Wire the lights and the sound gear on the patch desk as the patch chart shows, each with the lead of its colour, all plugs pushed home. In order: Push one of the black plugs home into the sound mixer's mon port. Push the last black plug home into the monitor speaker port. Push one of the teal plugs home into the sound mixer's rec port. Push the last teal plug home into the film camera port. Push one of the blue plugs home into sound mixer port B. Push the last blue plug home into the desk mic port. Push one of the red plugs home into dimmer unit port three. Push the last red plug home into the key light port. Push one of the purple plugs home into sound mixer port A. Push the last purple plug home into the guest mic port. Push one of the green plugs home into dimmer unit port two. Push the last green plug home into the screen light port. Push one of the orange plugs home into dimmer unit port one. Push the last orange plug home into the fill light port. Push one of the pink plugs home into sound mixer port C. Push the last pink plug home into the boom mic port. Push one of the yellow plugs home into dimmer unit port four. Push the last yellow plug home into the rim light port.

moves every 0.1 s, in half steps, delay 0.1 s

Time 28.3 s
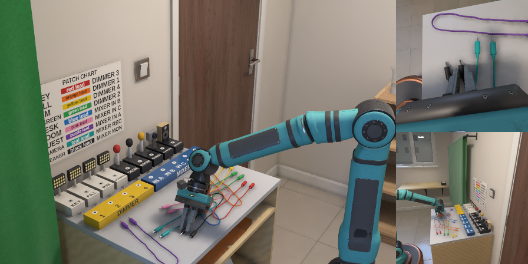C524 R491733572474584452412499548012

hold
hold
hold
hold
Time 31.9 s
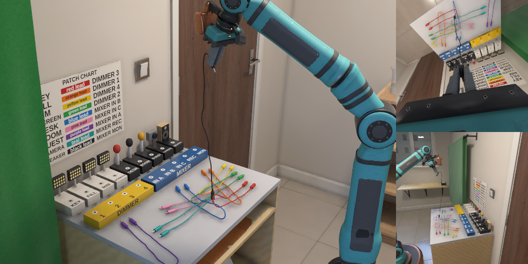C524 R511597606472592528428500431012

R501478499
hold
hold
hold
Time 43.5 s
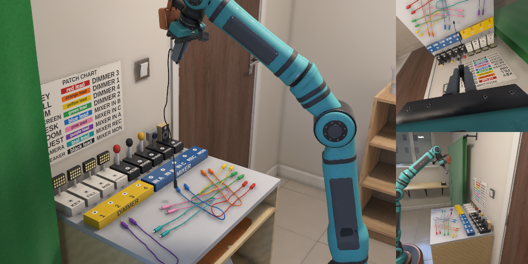C524 R483598611471591529430500428012

hold
hold
hold
hold
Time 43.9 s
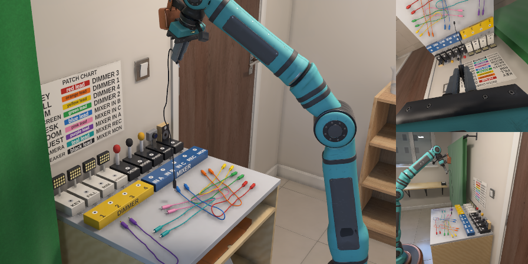C524 R483598611471591529430500428012

hold
hold
hold
hold
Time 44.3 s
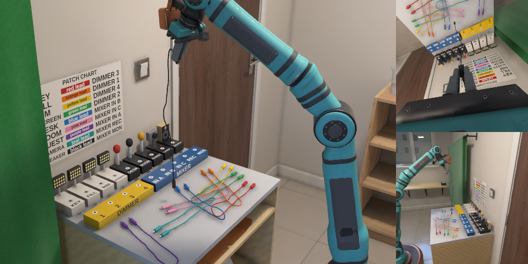C524 R483598611471591529430500428012

hold
hold
hold
hold
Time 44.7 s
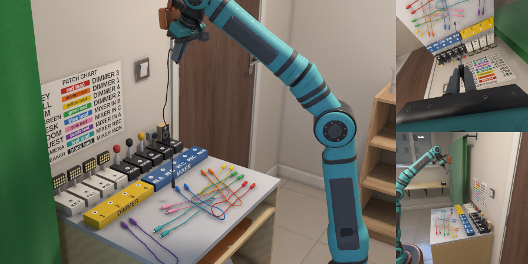C524 R483598611471591529430500428012

hold
hold
R504522499
R506550503
R508584517503500503500
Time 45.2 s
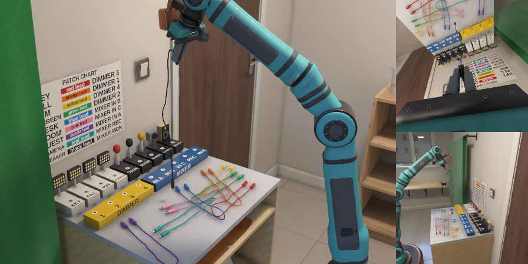C524 R483601611471591529430500428012

R511602540504500507500
R516606568508502511500
R521598594511502514500
R523586612514502514500
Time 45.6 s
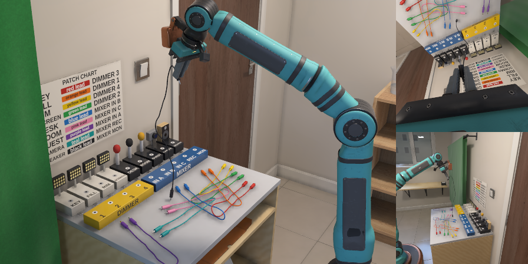C524 R484618620467589532430499429012

R525576622515500516500
R525572625517500514500
R526572626515500516500
R526576623515502516500
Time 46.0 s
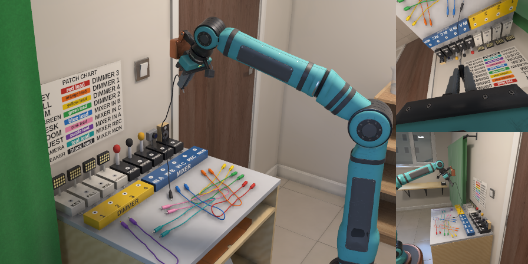C524 R487630639460583538430499429012

R526580620515502516500
R524584616517502514500
R522588613517500514500
R522590613517500514500
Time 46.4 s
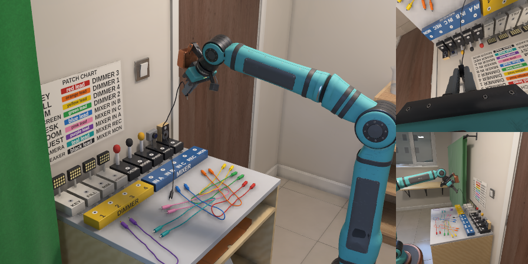C524 R491644658454577545430499429012

R522590610514500514500
R523592609514502514500
R522594608514502514500
R522598605515502513500
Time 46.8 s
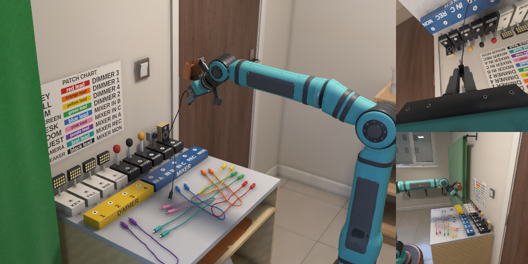C524 R493660676448569550430499429012

R519602599514500511500
R518610589511500511500
R517616582510500510500
R515622575510502510500
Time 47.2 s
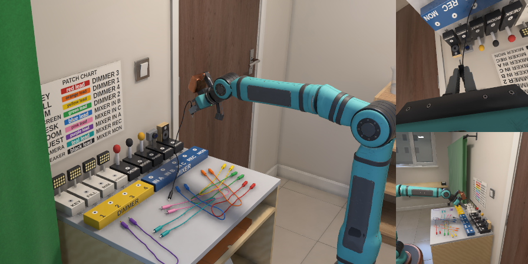C524 R496675689445563554430500429012

R515624569510502507500
R512626564508502509500
R513626561507500507500
R511616551507500507500
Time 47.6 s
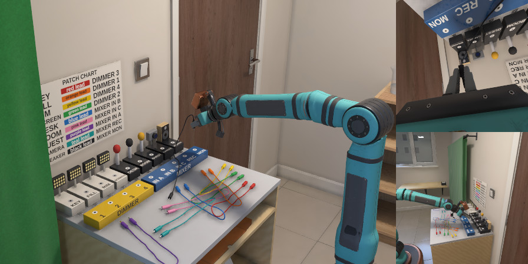C524 R498698701442557558429499429012

R511604542
R508582525
R507562516503502503500
R504540507
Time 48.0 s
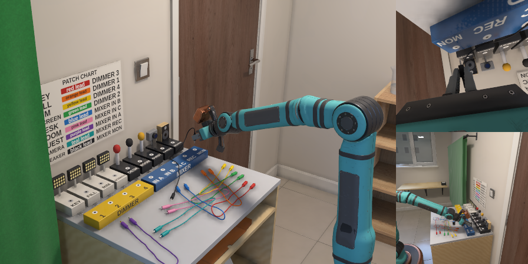C524 R499713707441555559429500429012

R503524503
R501510499500500500500
hold
R501498499
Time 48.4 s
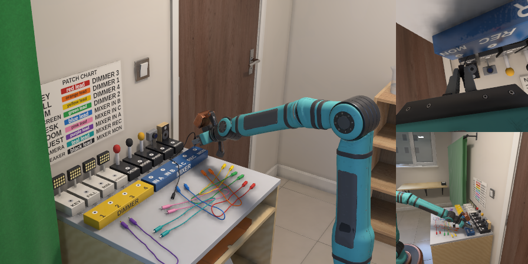C524 R499716707441554559429499430012

hold
hold
hold
hold
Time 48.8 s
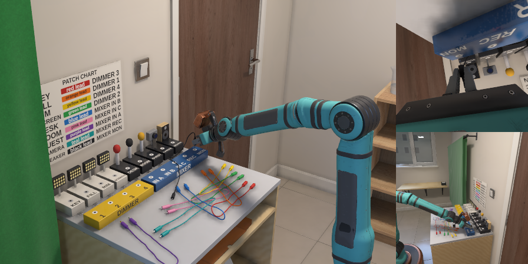C524 R499716708441554559429499430012

hold
hold
hold
hold
hold
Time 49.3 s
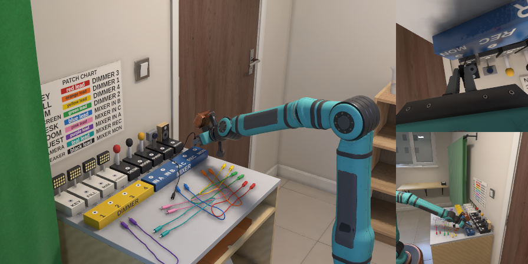C524 R499716708441554559429499430012

hold
hold
hold
hold
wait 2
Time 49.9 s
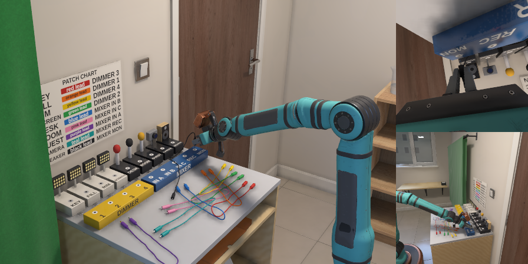C524 R499716708441554559429499430012

hold
hold
R500504497
R500510497503500500500
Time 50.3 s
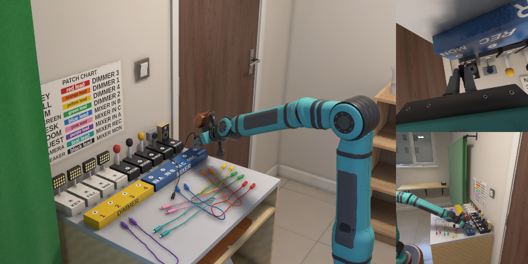C524 R499716708441554559429499430012

R500514497
R501512499
R501510499
R501510499
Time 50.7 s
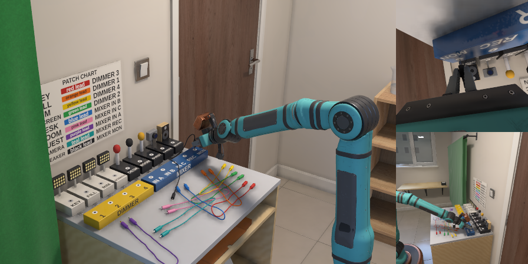C524 R499719707441554560429500430012

hold
hold
hold
hold
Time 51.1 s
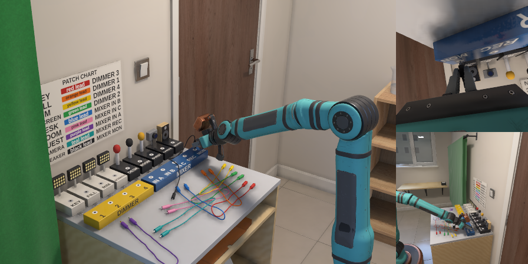C524 R499719707441553560429500430012

R500510500
R500520500
R500528500
R500528500
R500526500
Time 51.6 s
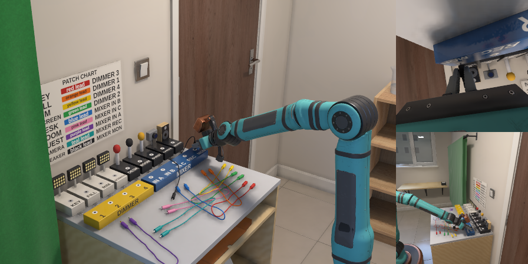C524 R499721707441553561429501430012

R500522500497498500500
hold
hold
hold
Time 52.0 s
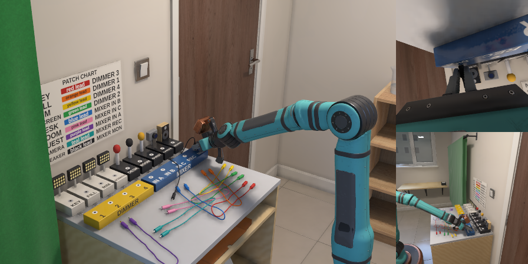C524 R499722707441553561429500430012

hold
hold
R500506500
R500498500
hold
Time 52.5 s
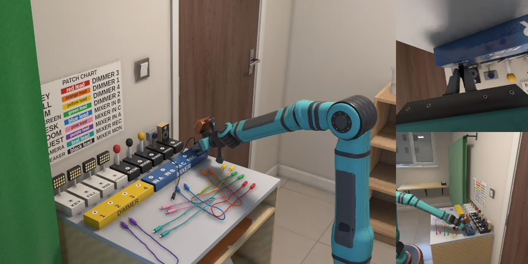C524 R499722707440553560429500430012

hold
hold
hold
R501498499500500500514
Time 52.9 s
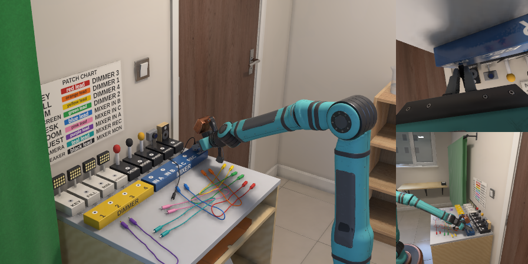C524 R499722707440553560429500429012

hold
R501498499
hold
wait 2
R514480486
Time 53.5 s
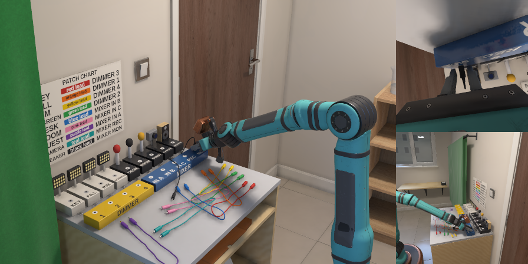C524 R499722707440553560429500429026

R527462473499500499500
R530442467496500496500
R524436470493500493500
R517436477490500490500
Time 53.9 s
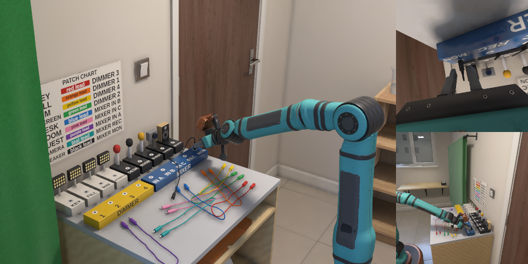C524 R502717704440554559430500429026

R513436479489500489500
R509434452483498483500
R505434417477496477500
R501440381473494470500
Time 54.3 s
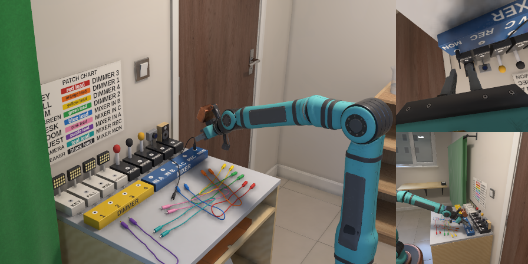C524 R504706697445565553430500428026

R497448360471492467500
R496460351470492465500
R495464348468490467500
R495468347469490466500
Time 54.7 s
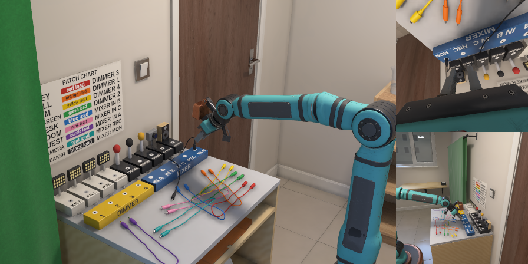C524 R503699674457581540433501426026

R495468345471490467500
R494468345471490467500
R494468345470490465500
R493466345469490466500
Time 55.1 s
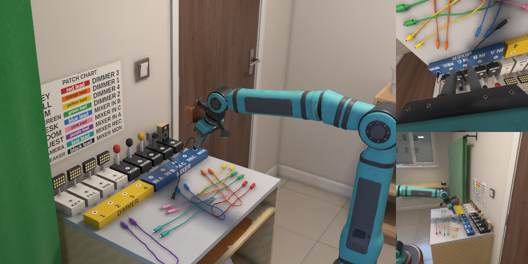C524 R502693650471592525437501423026

R494468345469490466500
R494470354472490468500
R495472370477492470500
R496478395481492474500
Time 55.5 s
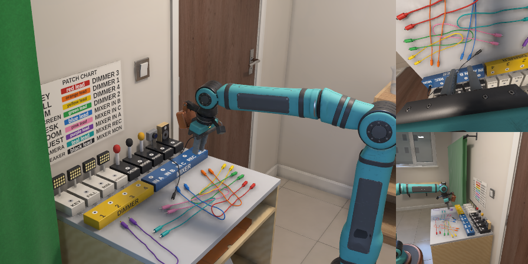C524 R501689627488599510441501420026

R498482420483494480500
R498490447
R500494468491498494500
hold
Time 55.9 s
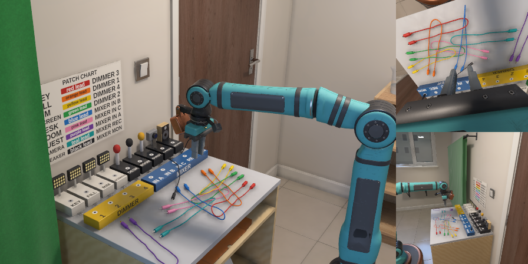C524 R501687617496600503442500418026

hold
hold
hold
R494510502495514493500
R485522503492528489500
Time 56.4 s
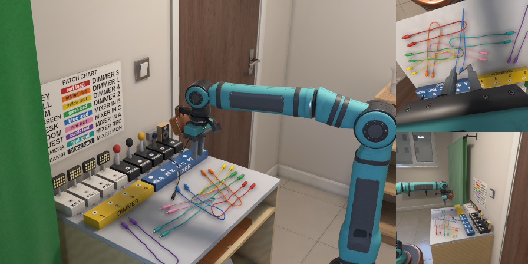C524 R500687616497600502442500418026

R477532506487540485500
R475536507486546486500
R477536507485546486500
R476536507484546487500
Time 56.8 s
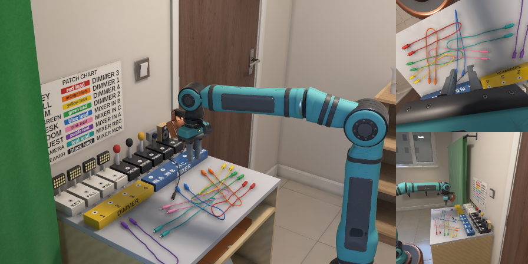C524 R497692617504600495426500432026

R478536507482546487500
R477536508481546488500
R477536509481546490500
R474536508480546491500
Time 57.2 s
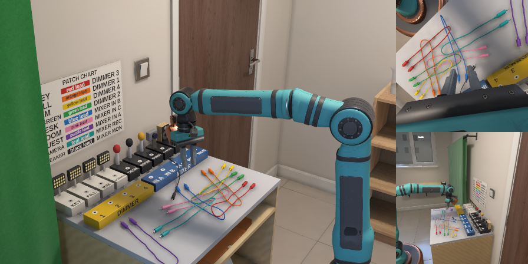C524 R493698618508598484412500453026

R475536510479546492500
R475536509481546494500
R476536509480546496500
R475534508480546497500
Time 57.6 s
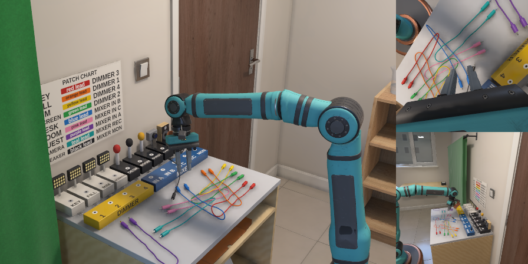C524 R488705620507595471403500477026

R476536509478548500500
R475536509478548501500
R475538508478546503500
R476540510478544502500
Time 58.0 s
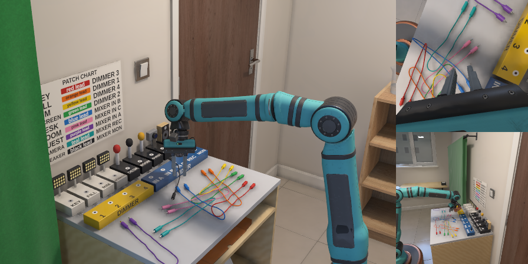C524 R484711621498591459400500504026

R479550510478540504500
R483558508478534505500
R489556504481522506500
R496550501485512506500
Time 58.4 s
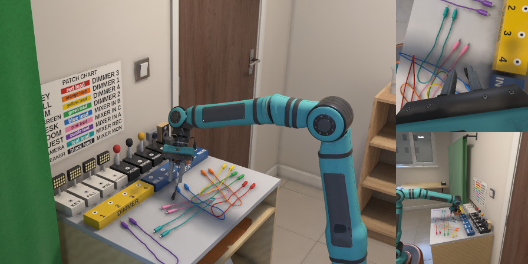C524 R480719623487585449403500525026

R500534500490506503500
R502520499494502502500
hold
hold
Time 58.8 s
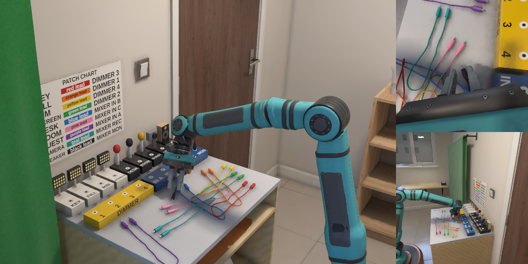C524 R479725623484582445404500529026

hold
hold
R502510506
R500524513
R500536513
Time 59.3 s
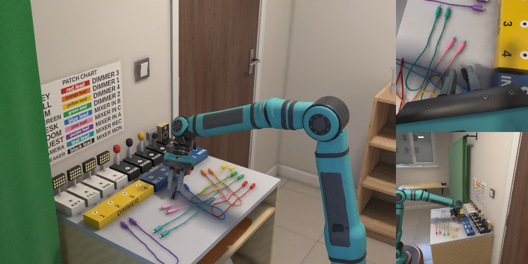C524 R479727624484582445404500529026

R500538508
R502528501
R502516499
R502506499
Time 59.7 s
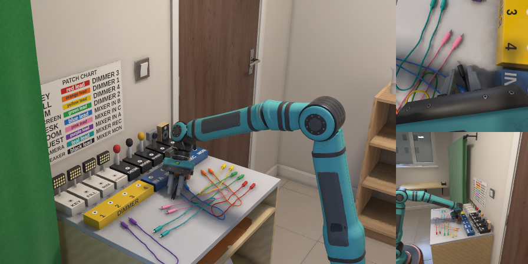C524 R479732625484582445404500529026

hold
hold
hold
hold
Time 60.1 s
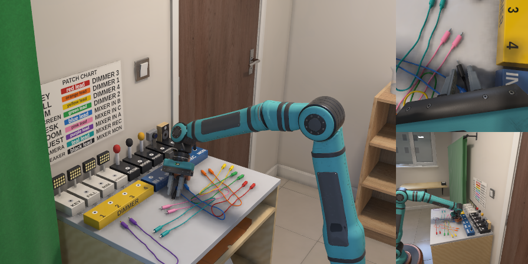C524 R479733625484582445404500529026

hold
R502498499500500500474
hold
hold
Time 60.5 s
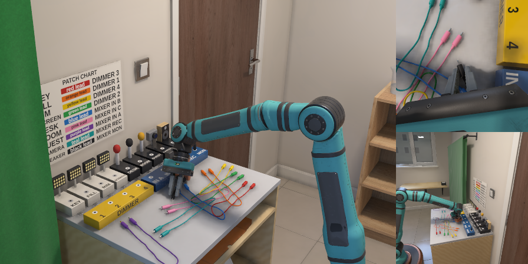C524 R479733625484582445404500529012

hold
hold
hold
hold
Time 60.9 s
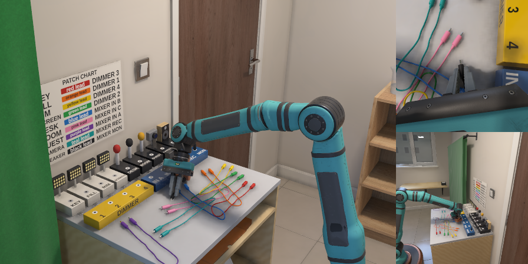C524 R479733625484582445404500529012

hold
hold
hold
hold
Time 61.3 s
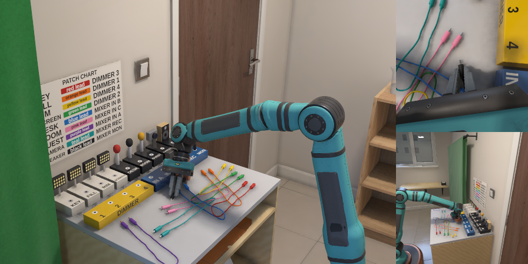C524 R479733625484582445404500529012

hold
hold
hold
hold
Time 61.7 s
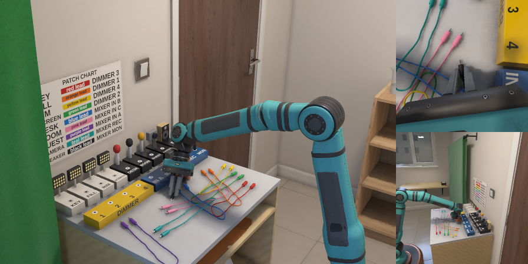C524 R479733625484582445404500529012

hold
hold
hold
hold
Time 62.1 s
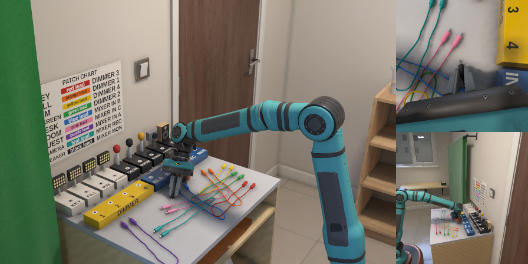C524 R479733625484582445404500529012

hold
hold
hold
hold
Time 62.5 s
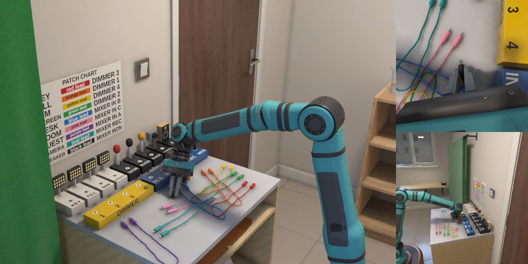C524 R479733625484582445404500529012

R503456503516498497500
R503418510529494493500
R501396525539486492500
R501408539541478490500
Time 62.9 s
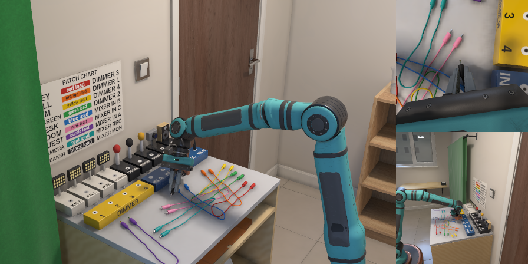C524 R479726626486587452404500527012

R499440558537472492500
R499462568536466494500
R500478575534462496500
R501484577532460497500
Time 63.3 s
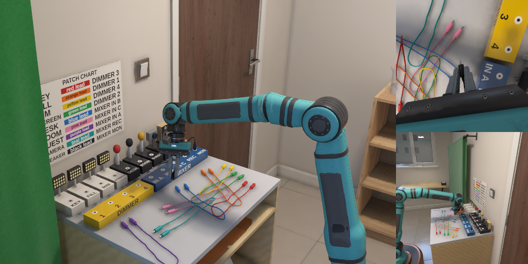C524 R479716636497596472400500509012

R501488578532460499500
R500488578532460503500
R500488580532460505500
R499488580532458505500
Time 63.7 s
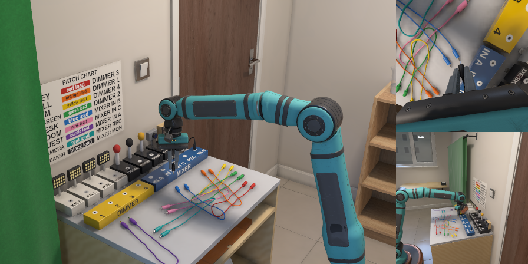C524 R478714649501599489401500486012

R499488581531458506500
R499490579531458508500
R500490581530460512500
R499488580529460514500
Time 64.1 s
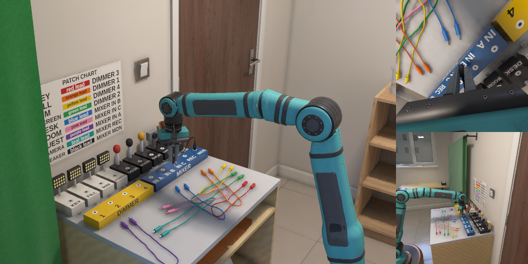C524 R478713662498600505407500464012

R499488581528460515500
R499488581528460515500
R499490580527460517500
R498490581526460518500
